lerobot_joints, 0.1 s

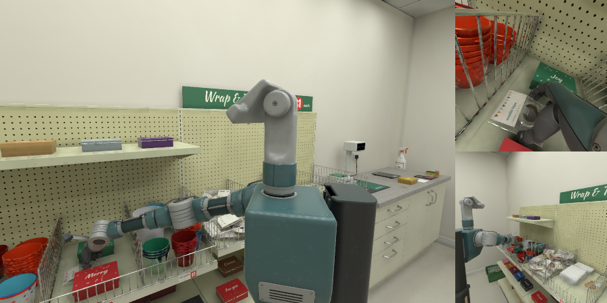R joints 74 9 -86 25 47 -48 83, 816 -154 19, 20 19 -96, 72 -70 1, 77, tips 16 0 124, 24 93 126, 6 93 125, -10 40 66, -22 39 60. Torso joints 728. Camera 49 501 616, 24 -96 -14, -97 -24 0
{"j1.pos": 73.5, "j2.pos": 8.7, "j3.pos": -86.1, "j4.pos": 24.9, "j5.pos": 46.9, "j6.pos": -48.3, "j7.pos": 83.5, "grip.pos": 80, "thumb_x.pos": 15.5, "thumb_y.pos": 0.5, "thumb_z.pos": 124.1, "index_x.pos": 23.6, "index_y.pos": 92.7, "index_z.pos": 125.9, "middle_x.pos": 6.1, "middle_y.pos": 92.6, "middle_z.pos": 125.2, "ring_x.pos": -9.8, "ring_y.pos": 40.1, "ring_z.pos": 66.0, "little_x.pos": -21.6, "little_y.pos": 38.8, "little_z.pos": 59.5, "t1.pos": 728.2}

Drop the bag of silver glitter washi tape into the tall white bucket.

{"j1.pos": 73.5, "j2.pos": 8.7, "j3.pos": -86.1, "j4.pos": 24.9, "j5.pos": 46.9, "j6.pos": -48.3, "j7.pos": 83.5, "grip.pos": 79, "thumb_x.pos": 14.9, "thumb_y.pos": 4.0, "thumb_z.pos": 124.1, "index_x.pos": 23.6, "index_y.pos": 91.2, "index_z.pos": 124.8, "middle_x.pos": 6.1, "middle_y.pos": 89.6, "middle_z.pos": 125.2, "ring_x.pos": -10.0, "ring_y.pos": 39.8, "ring_z.pos": 65.9, "little_x.pos": -20.8, "little_y.pos": 38.8, "little_z.pos": 58.9, "t1.pos": 728.2}
